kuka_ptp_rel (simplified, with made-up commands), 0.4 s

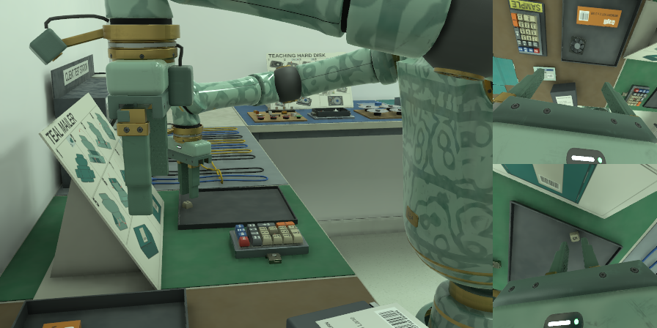R joints 82 32 -76 75 108 -108 35, 590 -217 43, 1 0 -100, 65 -76 1, 25. L joints 118 49 -97 70 142 -124 65, 575 385 257, 0 0 -100, 0 -100 0, 110. Torso joints 269. Base. Camera 495 866 408, -3 -96 -27, -100 3 0

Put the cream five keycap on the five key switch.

R: PTP_REL {A1 -1.73, A2 -0.53, A3 -0.01, A4 -1.03, A5 -2.22, A6 2.05, A7 -0.92}
